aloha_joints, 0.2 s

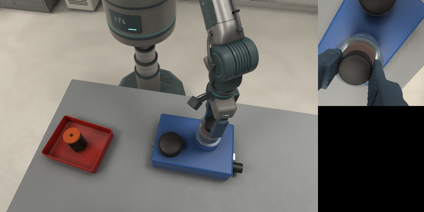R joints -42 55 73 -1 52 -75, 531 456 194, 0 -1 -100, -89 -46 0, 42. Torso joints 299. Base. Camera 878 441 790, -48 -20 -85, -35 94 -3
[-0.741, 0.962, 1.273, -0.009, 0.906, -1.307, 0.47, 0.299, 0.000, 0.000, 0.000]

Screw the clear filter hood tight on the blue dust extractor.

[-0.748, 0.978, 1.239, 0.001, 0.922, -0.818, 0.36, 0.299, 0.000, 0.000, -0.001]
